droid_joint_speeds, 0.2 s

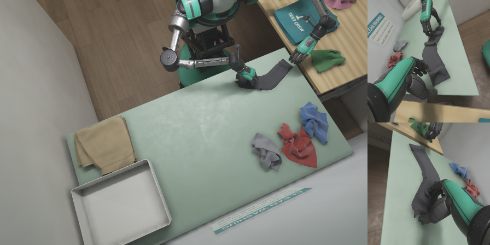R joints 91 44 -76 113 75 -60 12, 509 -16 32, 0 1 -100, 54 84 1, 76, tips 15 1 124, 21 92 125, 4 92 125, -12 93 122, -28 94 108. L joints 76 75 -49 101 111 -75 -45, 517 292 79, 1 -2 -100, -38 92 -2, 55, tips 15 -12 125, 21 -82 126, 4 -81 125, -12 -82 122, -28 -84 109. Torso joints 134. Base. Camera 944 -578 1206, -27 10 -96, 40 92 -2

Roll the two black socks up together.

[-0.05, 0.00, -0.03, -0.01, -0.06, 0.05, -0.01, 0.21, 0.000, 0.000, 0.000, 0.000, 0.000, 0.000, 0.000, 0.000, 0.000, 0.000, 0.000, 0.000, 0.000, 0.000, 0.000, 0.00, 0.00, 0.00, 0.00, 0.00, 0.00, 0.00, 0.43, 0.000, 0.000, 0.000, 0.000, 0.000, 0.000, 0.000, 0.000, 0.000, 0.000, 0.000, 0.000, 0.000, 0.000, 0.000, 0.000, 0.000, 0.000, 0.00]
